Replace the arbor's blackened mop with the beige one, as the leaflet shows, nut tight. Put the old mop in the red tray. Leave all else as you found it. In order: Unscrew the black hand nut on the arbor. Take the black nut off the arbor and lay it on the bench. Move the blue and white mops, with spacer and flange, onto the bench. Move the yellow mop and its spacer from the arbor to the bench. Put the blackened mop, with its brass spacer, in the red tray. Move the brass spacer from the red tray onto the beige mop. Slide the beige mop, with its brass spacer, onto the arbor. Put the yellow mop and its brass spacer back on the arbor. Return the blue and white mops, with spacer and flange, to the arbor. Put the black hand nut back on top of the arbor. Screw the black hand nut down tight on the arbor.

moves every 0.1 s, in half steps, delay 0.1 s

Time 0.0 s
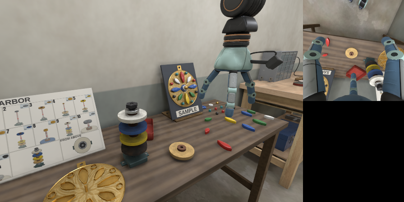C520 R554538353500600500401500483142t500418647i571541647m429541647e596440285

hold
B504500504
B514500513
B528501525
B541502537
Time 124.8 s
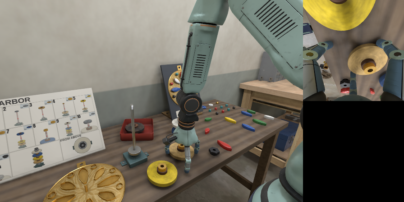C520 R531606375500600508500492600117t500438646i561533646m440532646e547459358

Rt500499502i489495502m512495502
Rt500506502i482491502m522489502
Rt500511501i480490502m523489501
hold
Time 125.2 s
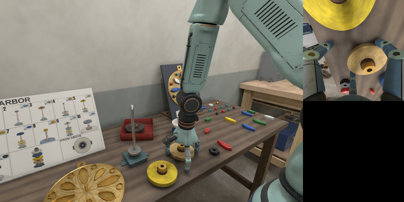C520 R531606375500600508500492600111t500442649i560529647m441529647e547459358

Ri479493502m521493501
hold
hold
hold
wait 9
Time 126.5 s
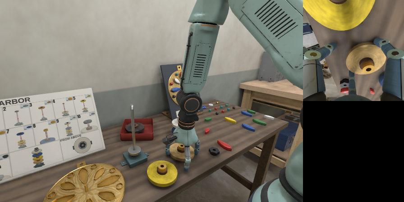C520 R531606375500600508500492600107t500445649i560528648m441527647e547459358

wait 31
R500500500
R500500502
R500502504
hold
R500500504
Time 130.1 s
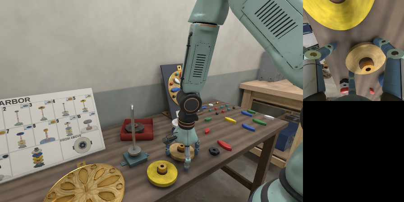C520 R531606376500600508500492600106t500445649i560526648m441526647e547459358

hold
R500502504
hold
hold
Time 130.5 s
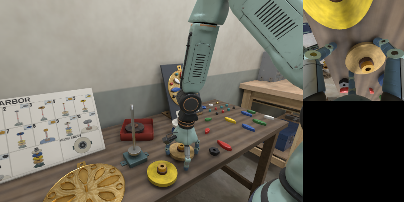C520 R531606377500600508500492600106t500445649i560526648m441525647e547459358

Ri479497501
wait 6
R500486500
R500472500504500500500
R502462500512500499500
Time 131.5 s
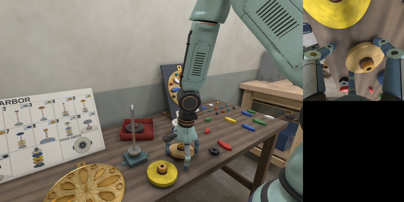C520 R531604377500600508500492600106t500445649i559526648m441525647e548458358

R502456500518500499500
R498446502520500501500
R498428502514500501500
R500412502
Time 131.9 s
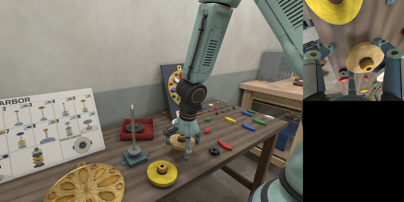C520 R531590378500598522500478598106t500445649i560526648m441525647e557448345

R500406500
R498402500
R498398498
R498400498
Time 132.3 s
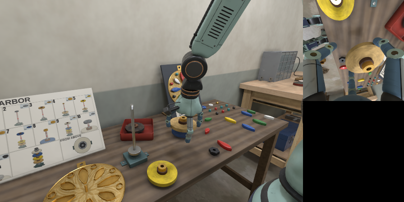C520 R531569377500598522500478598106t500445649i559526648m441525647e573439331

R492400498
R480404497
R464410496
R446422493500494498500
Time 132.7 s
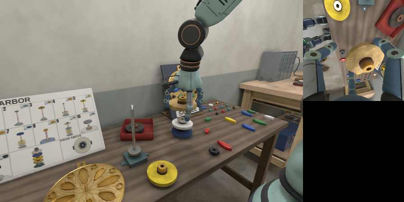C520 R526548376500598522500478598106t500445649i560526648m441525647e584436321

R425440490500482498500
R411458487500476500500
R405478485500476500500
R405490485500476500500
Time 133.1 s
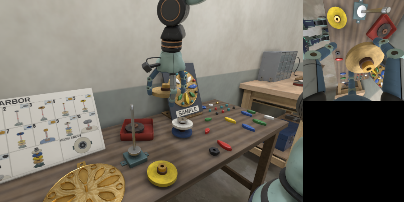C520 R508538373498598521485478596106t500445649i560526648m441525647e579437324

R401496483500478502500
R405500485500480502500
R421504488500482502500
R441508491500486502500
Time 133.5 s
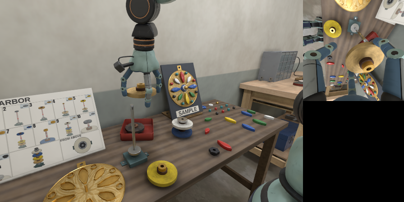C520 R488538370494598521470479593106t500445649i560526648m441525647e566440329

R468518494500492502500
R486522497
R498514500
R500504500
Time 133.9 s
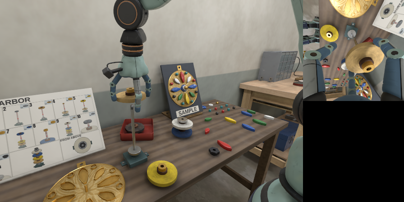C520 R483541369493598520467479592106t500445649i560526648m441525647e562441331

hold
R500498500
hold
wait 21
R502506498
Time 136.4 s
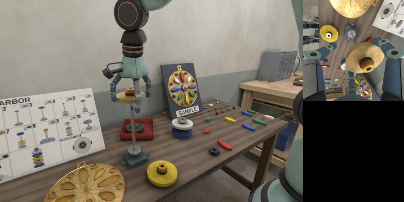C520 R483541369493598520467479592106t500445649i560526648m441525647e562441331

R502514498
R502516500
R500514500
R500512500
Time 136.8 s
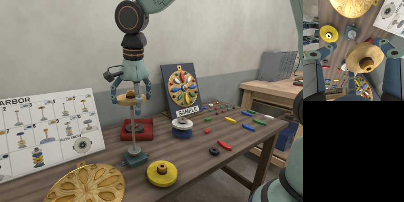C520 R484544369493598520467478592106t500445649i560526648m441525647e561442331

R500512498
hold
R500502500
hold
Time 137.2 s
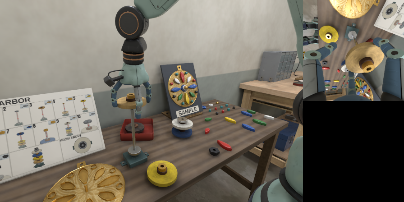C520 R484546369493598520467479592106t500445649i560526648m441525647e560442331

hold
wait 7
R500514500
R500528500
R500530500
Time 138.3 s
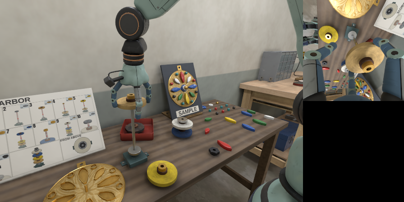C520 R484548369493598520467478592106t500445649i560526648m441525647e559442332

R500526500
R502522500
R500522500
R500536500
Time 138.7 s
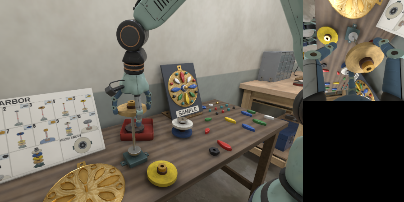C520 R484554369493598520467479592106t500445649i560526648m441525647e556444333

R500554500
R500566500
R500572498
R500576498
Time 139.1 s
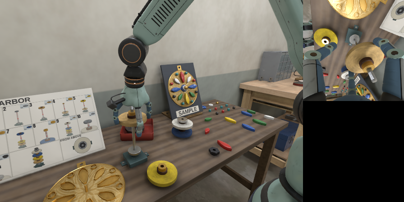C520 R483565369493598520467479592106t500445649i559526648m441525647e551447335

R500574500
R500574500
R500568500
R500558500
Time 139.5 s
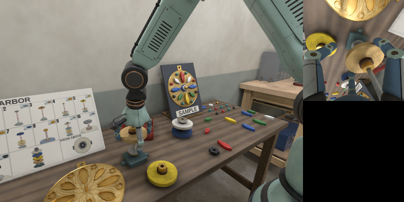C520 R483584369493598520467479592106t500445649i559526648m441525647e538455341

R500542500
R500530500
R500522500i480496501m520495501
R502512498t500495500i486499501m514499501
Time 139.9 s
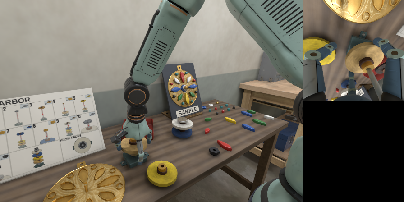C520 R483593369493598520467479592106t500445649i559526648m441525647e534460343

R502502496t500486499i498506501m502506501
R502498496t500480498i506510499m493511499
R502498496t500484498i507511499m492512499
R500500496i507509498m492510498
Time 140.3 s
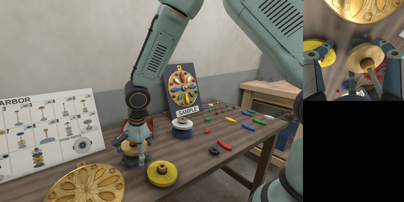C520 R484594368493598520467478592119t500433648i561530648m440529648e534460343

R500500496i503505499m497505500
Ri500501500m500502500
hold
Ri499499500m501499500
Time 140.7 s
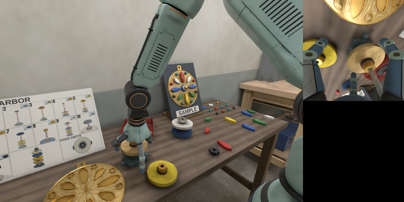C520 R484594368493598521467478592137t500424646i566539647m433539647e534459342

hold
R500496500
R500478500
R502456500
R502436500
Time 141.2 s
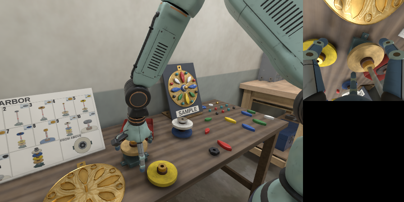C520 R484591368493598521467478592136t500424646i565538647m434538647e537457341

R500422500
R500416500
R500414500
R500416500
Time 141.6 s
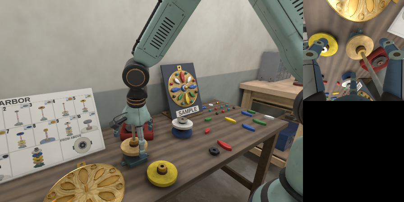C520 R484576368493598521467478592136t500424646i566538647m434538647e545450337

R500416500
R500418500
R498416500
R498418500
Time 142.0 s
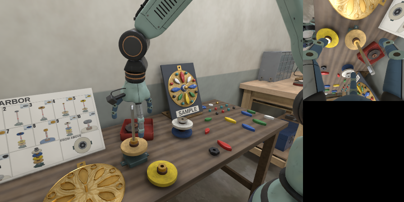C520 R484557368493598521467478592136t500424646i566538647m434538647e556444333

R502420500t500501500i498499500m502500500
R510436493498502500500t500505501i493496502m507497502
R519456481496506498500t500501500i500499500m501500500
R536476464494512498500i501501500
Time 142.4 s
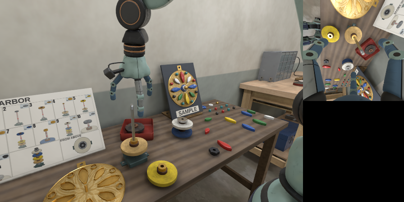C520 R485540367492598520467479592132t500426647i563537647m436537647e564440329

R553492447492518498500i503502499
R565504438488522497500
R571514434486522497500
R563532439488522497500
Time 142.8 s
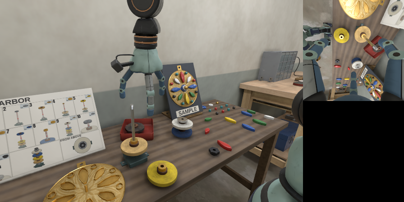C520 R498538354496599513481486597133t500425647i565537647m436537647e577437324

R553554449490520497500
R536576464492510496500
R521590481496502498500
R510600491
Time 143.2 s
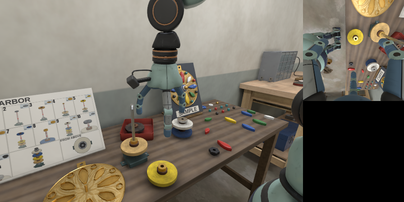C520 R507548345499600508491492599133t500425647i565538647m436537647e579437324

R502598498
R500600500
R500600500
R500598500
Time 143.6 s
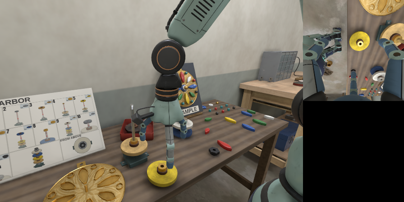C520 R509571344500600507491493599133t500425647i565538647m436538647e563441329

R500590500
R500570498
R500550498
R500524500
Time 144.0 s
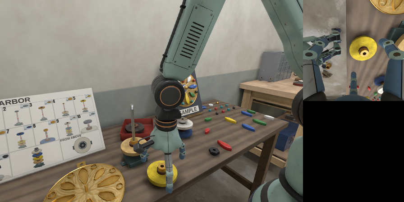C520 R509592343500600507492493599133t500425647i565538647m436538647e544450335

R500506502
hold
R500500500
hold
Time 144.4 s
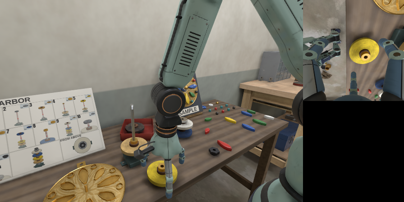C520 R509593343499600507491493599133t500425647i565538647m436538647e543451335

hold
R498518502
R498538504
R498546504
R500544502
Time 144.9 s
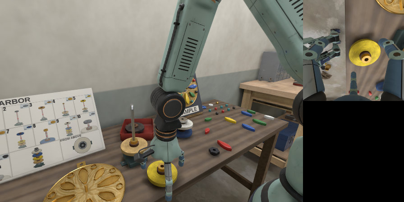C520 R508599344499600507491493599133t500425647i565538647m436538647e537455338

R502536500
R500526500
R500514500
hold
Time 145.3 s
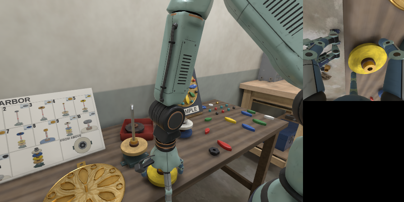C520 R509606344500600507492493599133t500425647i565538647m436538647e532459340

R500500500
Rt500507500i495497500m505497500
Rt500514500i490494500m510494500
Ri490494500m510494500
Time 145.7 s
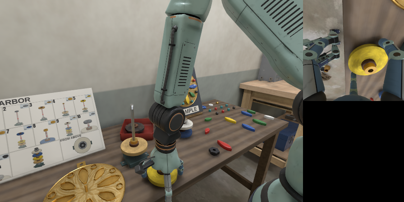C520 R509606344499600508491492599127t500429647i562536647m438536647e532460340

Rt500500501i499500501m500500501
Rt500498501i494498502m506498502
Rt500504502i485493503m514493503
Rt500511501i480490502m521490502
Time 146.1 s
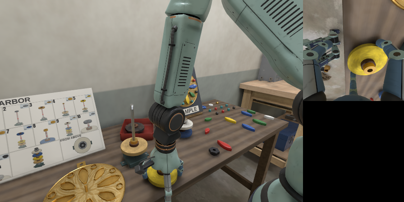C520 R509606344499600508491492599119t500434648i560533647m440533647e532460340

Rt500510501
Ri481492501
hold
Rm519494501
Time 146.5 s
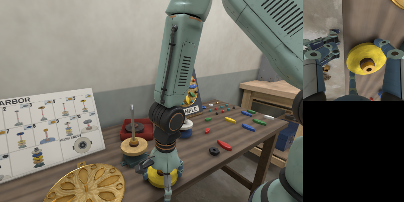C520 R509606344499600508492492599108t500445649i559529648m442529648e532460340

hold
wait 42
R500502502
R498502504
R498500504
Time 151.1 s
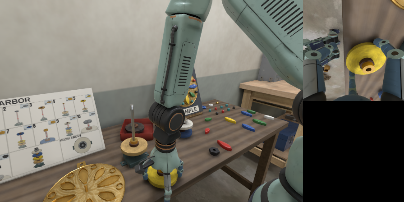C520 R508606345499600508491492599107t500445649i559528648m441527648e532460340

R500500504
R500502504
R500502504
hold
hold
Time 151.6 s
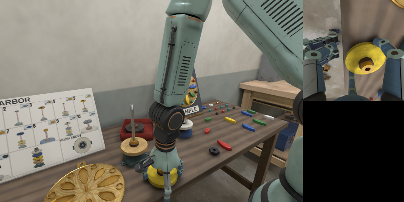C520 R508606345499600508491492599106t500445649i559526648m442526648e532460340

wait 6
R500486502
R500470502504500500500
R500454500514500501500
R500440498524500503500
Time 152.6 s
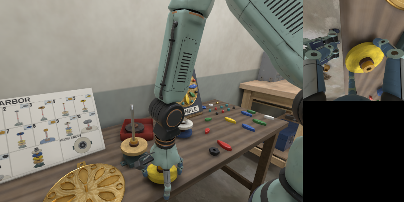C520 R508603346499600509492491599106t500445649i559526648m442526648e535457339

R500424500520500501500
R500414502510500499500
R502406502
R500402500500500500500
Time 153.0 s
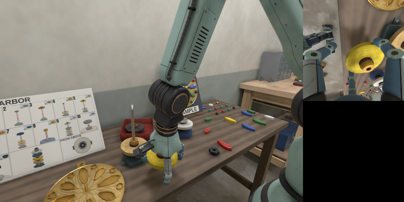C520 R508584346498598522492478597106t500445649i559526648m442526648e553444330

R500400500
R500400500
R498400500
R494400502
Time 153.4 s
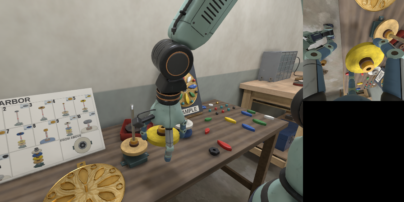C520 R509562346498598522492478597106t500445649i559526648m442526648e573438325

R485406513
R473412525
R456434540500490498500
R439452555500478500500
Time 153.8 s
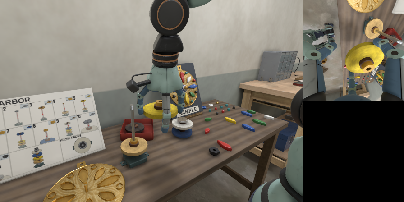C520 R504542350498598521491479597106t500445649i559526648m442526648e579437324

R429474564502474500500
R429492564502476500500
R437500557502480500500
R448504547502484502500
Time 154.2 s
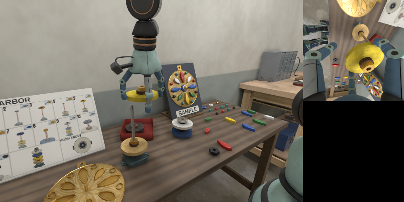C520 R489537363495598520473479594106t500445649i559526648m442526648e567439328

R470516530502490502500
R487524513
R496516504
hold
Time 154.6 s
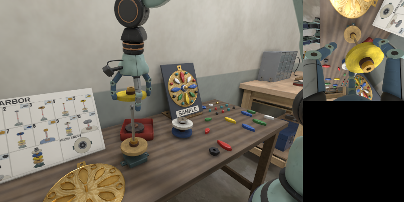C520 R484541369493598520467479592106t500445649i559526648m442526648e562441330

R500500500
hold
hold
hold
hold
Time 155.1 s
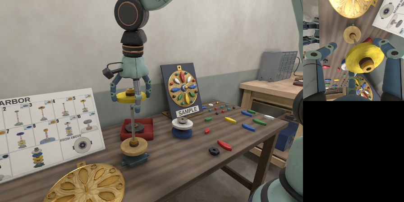C520 R483541369493598520467478592106t500445649i559526648m442526648e562441331

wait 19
R500506500500498500500
R500514498502498500500
R500518498
R500516500
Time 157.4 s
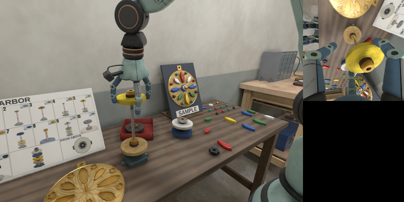C520 R483543369493598521467478592106t500445649i559526648m442526648e561442331

R502514500
R502512500
R500508500
hold
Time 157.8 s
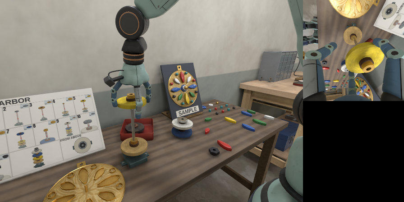C520 R484547369493598521467478592106t500445649i559526648m442526648e560442331

hold
R500498500
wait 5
R500514500
R500528500
